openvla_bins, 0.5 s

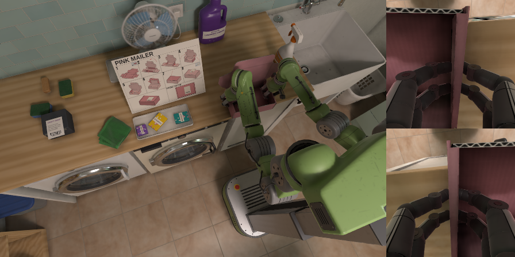R 414 -190 1254, -3 30 95, -97 23 -11, 3, tips 19 -6 143, 18 13 143, -18 13 143, -18 -6 143. L 198 -143 1230, -5 28 96, -97 22 -12, 4, tips 19 16 142, 18 -4 138, -18 -4 139, -18 16 142. Base. Camera 2021, 2 -36 -93

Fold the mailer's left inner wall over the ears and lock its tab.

129 128 128 128 128 128 0 128 128 128 128 128 128 128 128 128 128 128 128 123 129 127 128 128 128 0 128 126 127 128 130 126 128 130 126 128 125 125 128 128 128
